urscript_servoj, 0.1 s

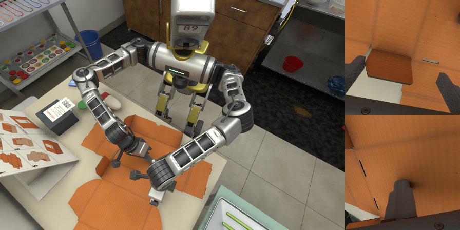R joints 94 23 -93 84 -69 62 -124, 487 29 15, 0 52 -86, 2 -86 -52, 0. L joints 114 14 -120 57 -58 84 -54, 567 127 60, 1 0 -100, -100 -1 -1, 110. Torso joints 222. Base. Camera 642 175 728, -48 -17 -86, -38 93 3
servoj([1.6488, 0.4006, -1.6263, 1.4661, -1.2082, 1.0853, -2.1702]) # right
rq_move(255) # right
servoj([1.9886, 0.2478, -2.0940, 0.9994, -1.0159, 1.4671, -0.9467]) # left
rq_move(0) # left
set_torso([0.222])
set_base([0.000, 0.000, 0.0000])

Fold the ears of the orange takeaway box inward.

servoj([1.6304, 0.3878, -1.6428, 1.4551, -1.2185, 1.0828, -2.1791]) # right
servoj([2.0226, 0.2613, -2.1170, 1.0563, -0.9880, 1.4602, -0.9247]) # left
rq_move(7) # left
set_torso([0.220])
set_base([0.000, 0.000, -0.0003])
